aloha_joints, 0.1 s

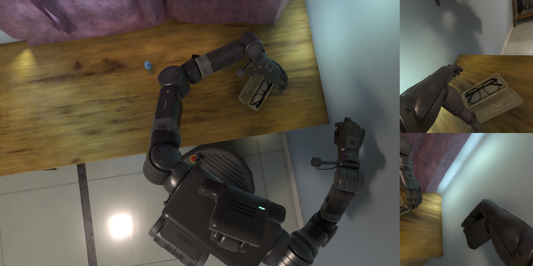R joints 23 26 -8 133 32 -80 11, 470 -171 272, 43 17 -89, 82 33 46, 0, tips 21 44 80, 18 46 124, 6 44 75, -10 40 66, -22 39 59. L joints 55 31 -54 72 93 -73 -58, 511 116 88, -7 -8 -99, -9 99 -7, 96, tips 15 27 114, 21 -122 114, 4 -120 116, -12 -120 113, -28 -116 93. Torso joints 312. Base. Camera 92 129 1313, 7 7 -100, 59 -81 -1
[0.959, 0.532, -0.941, 1.255, 1.615, -1.273, -1.010, 1.00, 0.015, 0.027, 0.114, 0.021, -0.122, 0.114, 0.004, -0.120, 0.116, -0.012, -0.120, 0.113, -0.028, -0.116, 0.093, 0.406, 0.453, -0.134, 2.317, 0.559, -1.393, 0.187, 0.00, 0.021, 0.044, 0.080, 0.018, 0.046, 0.124, 0.006, 0.044, 0.075, -0.010, 0.040, 0.066, -0.022, 0.039, 0.059, 0.312, 0.000, 0.000, 0.000]

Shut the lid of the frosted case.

[0.960, 0.602, -1.015, 1.456, 1.453, -1.257, -0.835, 1.00, 0.015, 0.032, 0.111, 0.021, -0.121, 0.114, 0.004, -0.121, 0.116, -0.012, -0.119, 0.113, -0.029, -0.117, 0.092, 0.406, 0.453, -0.134, 2.316, 0.559, -1.392, 0.186, 0.00, 0.021, 0.045, 0.080, 0.017, 0.048, 0.124, 0.006, 0.044, 0.074, -0.010, 0.040, 0.066, -0.022, 0.038, 0.060, 0.312, 0.000, 0.000, 0.000]
